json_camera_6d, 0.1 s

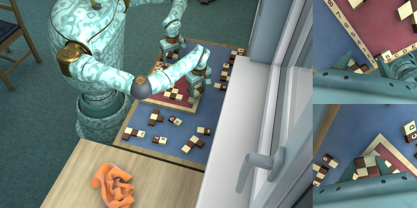R 192 -63 1362, 8 65 75, -83 46 -31, 58. L 82 -237 1520, 6 63 77, -91 34 -21, 75. Base. Camera 1100, -5 -63 -78
{"right": {"position": [0.192, -0.063, 1.362], "rotation": [0.546, 0.605, -0.580, -0.834, 0.456, -0.309], "gripper": 0.058}, "left": {"position": [0.082, -0.237, 1.520], "rotation": [0.400, 0.694, -0.598, -0.915, 0.343, -0.214], "gripper": 0.075}, "base": [0.000, 0.000, 0.000]}

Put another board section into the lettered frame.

{"right": {"position": [0.170, -0.075, 1.383], "rotation": [0.813, 0.391, -0.431, -0.576, 0.651, -0.494], "gripper": 0.049}, "left": {"position": [0.088, -0.283, 1.561], "rotation": [0.651, 0.571, -0.500, -0.758, 0.531, -0.379], "gripper": 0.075}, "base": [0.000, 0.000, 0.000]}
